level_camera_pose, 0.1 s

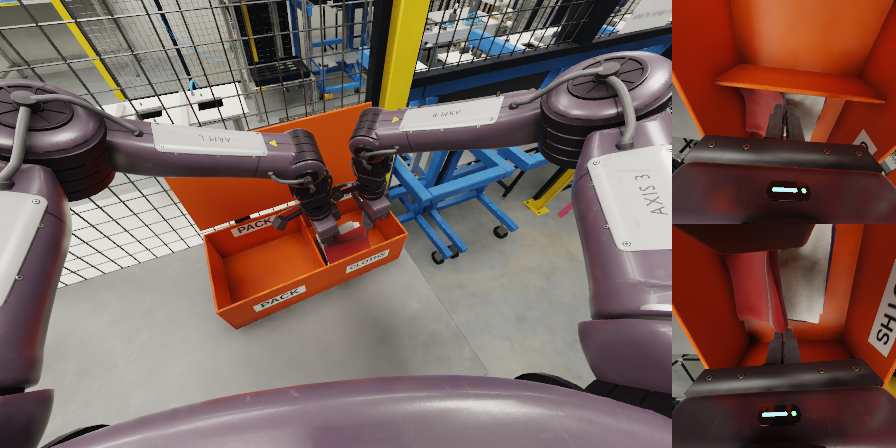R 86 545 410, 4 100 -5, -42 6 90, 2. L -21 547 359, 16 99 -1, -42 8 91, 6. Base. Head -6 53. Camera 629, 0 80 60, 100 0 0
R522636353504600495458506590002 L495637340516599499458508591006 B500500500 E500500

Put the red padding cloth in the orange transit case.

R520638355504600496458505591000 L493638342515599501458506591007
